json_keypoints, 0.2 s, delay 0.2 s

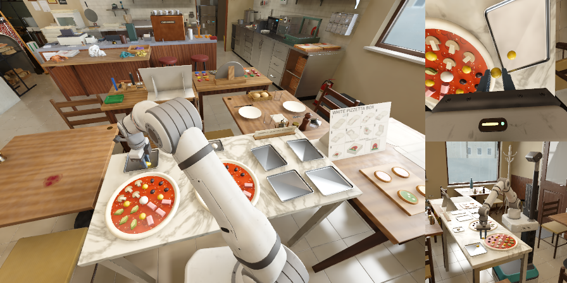R 540 416 934, 1 0 -100, 99 -13 1, 25. Base. Camera 7 143 1535, 74 -7 -67, -9 -100 0
{"arm": {"points": [538.6, 416.4, 1053.7, 517.9, 419.2, 933.5, 562.6, 413.6, 934.1]}, "base": [0.0, 0.0, 0.000]}

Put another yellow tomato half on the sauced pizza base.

{"arm": {"points": [488.1, 306.9, 1060.4, 467.1, 309.0, 940.2, 511.4, 303.5, 940.6]}, "base": [0.1, 0.0, 0.000]}
